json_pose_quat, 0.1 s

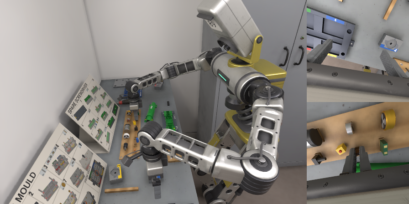R 504 -263 31, 0 0 -100, -10 -99 0, 9. L 465 297 153, 0 0 -100, 0 -100 0, 110. Base. Camera 496 766 758, -8 -85 -52, -99 14 -7
{"right": {"position": [0.504, -0.263, 0.031], "rotation": [0.000, 0.999, -0.050, -0.001], "gripper": 0.009}, "left": {"position": [0.465, 0.297, 0.153], "rotation": [0.000, 1.000, 0.000, 0.000], "gripper": 0.110}, "base": [0.000, 0.000, 0.000]}

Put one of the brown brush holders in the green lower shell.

{"right": {"position": [0.504, -0.263, 0.041], "gripper": 0.008}}
